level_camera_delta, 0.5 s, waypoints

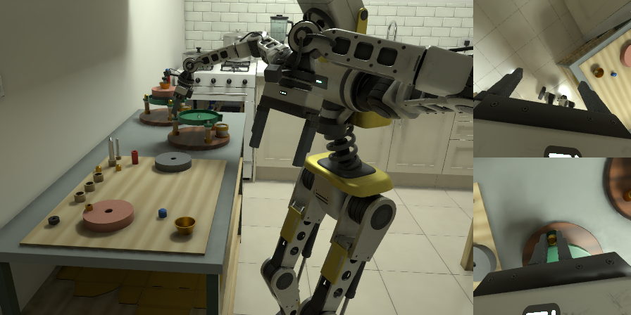R -254 443 1643, -37 93 1, 4 0 100, 18. L 80 264 706, -24 95 -19, -61 0 79, 110. Base. Camera 575, 1 37 93, 100 -2 0

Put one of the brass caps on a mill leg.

R500509500499500500482 L500500500 B500500500
